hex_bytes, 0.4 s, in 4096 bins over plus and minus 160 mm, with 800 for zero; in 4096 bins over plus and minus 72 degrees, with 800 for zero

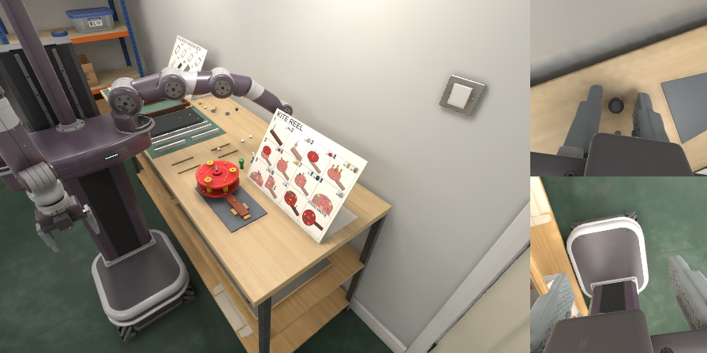R -535 656 523, 0 100 0, -80 0 -60, 94. L 175 727 1073, 45 89 5, 12 0 -99, 32. Base. Camera 755, 0 64 77, 100 0 0

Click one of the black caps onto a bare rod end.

8008008008008008000007D080285B800800800A86800800800
